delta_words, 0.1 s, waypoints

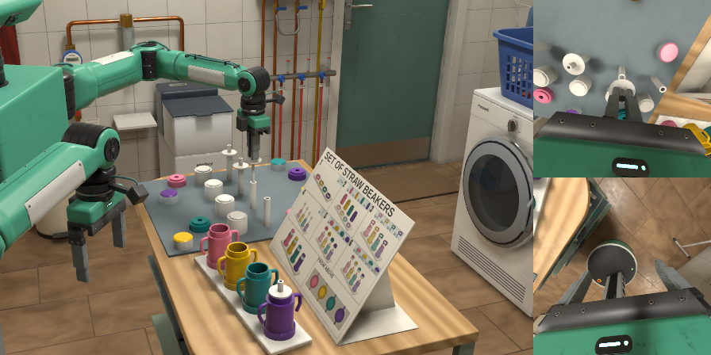R -278 604 989, 0 100 0, -30 0 -95, 110. L -26 695 1695, 1 100 0, 47 -1 -88, 11. Base. Camera 873, 1 41 91, 100 -2 0

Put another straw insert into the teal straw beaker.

R right 0 tipaway 0 L up 60 near 20 tipleft 1 close 11
